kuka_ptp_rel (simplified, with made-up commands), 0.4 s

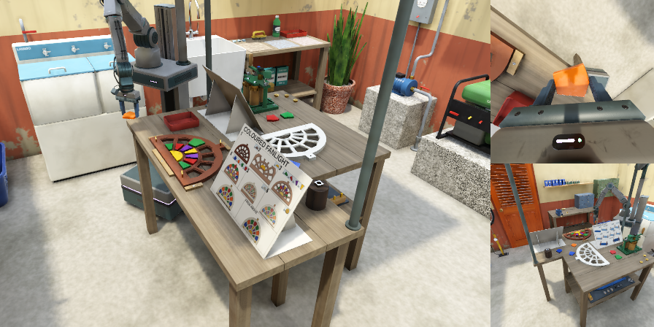R joints -15 43 18 114 -30 27 43, 459 225 97, 1 -1 -100, 21 -98 1, 66. Torso joints 615. Base. Camera 1651 1544 870, -74 -41 -53, -50 87 3

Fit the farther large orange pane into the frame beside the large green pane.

PTP_REL {A1 -11.07, A2 2.19, A3 -3.89, A4 -6.64, A5 7.37, A6 2.43, A7 16.91}
GRIP(55.1)
